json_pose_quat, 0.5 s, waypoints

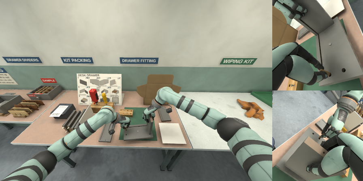R 479 -67 138, -13 -12 -99, -8 99 -11, 9, tips 12 25 105, 18 46 104, 4 47 103. L 467 82 76, 1 1 -100, -50 86 1, 0, tips 13 -30 104, 14 -46 105, 5 -38 53. Base. Camera 125 3 631, 81 3 -59, 3 -100 0
{"right": {"position": [0.479, -0.067, 0.138], "rotation": [0.066, 0.039, -0.995, 0.056], "gripper": 0.009, "thumb": [0.012, 0.025, 0.105], "index": [0.018, 0.046, 0.104], "middle": [0.004, 0.047, 0.103]}, "left": {"position": [0.467, 0.082, 0.076], "rotation": [0.005, -0.261, 0.965, 0.004], "gripper": 0.000, "thumb": [0.013, -0.030, 0.104], "index": [0.014, -0.046, 0.105], "middle": [0.005, -0.038, 0.053]}, "base": [0.000, 0.000, 0.000]}

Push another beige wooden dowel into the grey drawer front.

{"right": {"position": [0.479, -0.067, 0.137], "gripper": 0.000, "thumb": [0.014, 0.041, 0.100], "index": [0.017, 0.039, 0.102], "middle": [0.004, 0.043, 0.101]}, "left": {"position": [0.467, 0.083, 0.073], "thumb": [0.013, -0.038, 0.102], "index": [0.015, -0.039, 0.103], "middle": [0.005, -0.037, 0.054]}}
